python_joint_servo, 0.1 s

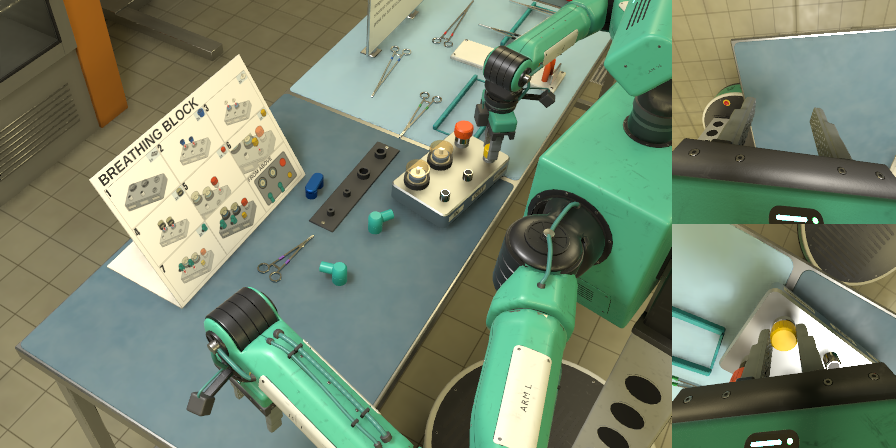R joints 77 48 -84 137 -99 94 42, 379 -163 76, 0 -1 -100, -72 69 -1, 27. L joints 93 116 -81 118 95 -101 -92, 274 624 181, -1 -1 -100, 100 -8 -1, 62. Torso joints 627. Base. Camera -156 938 1158, 44 -50 -75, -75 -66 0
right.servo_j([1.345, 0.831, -1.473, 2.387, -1.729, 1.638, 0.733])
right.gripper.move(0.027)
left.servo_j([1.620, 2.031, -1.418, 2.063, 1.651, -1.761, -1.613])
left.gripper.move(0.062)
torso.move(0.627)
base.move(0.000, 0.000, 0.000)

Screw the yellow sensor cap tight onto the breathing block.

right.servo_j([1.317, 0.835, -1.459, 2.390, -1.750, 1.643, 1.166])
right.gripper.move(0.018)
left.servo_j([1.620, 2.031, -1.417, 2.063, 1.651, -1.762, -1.612])
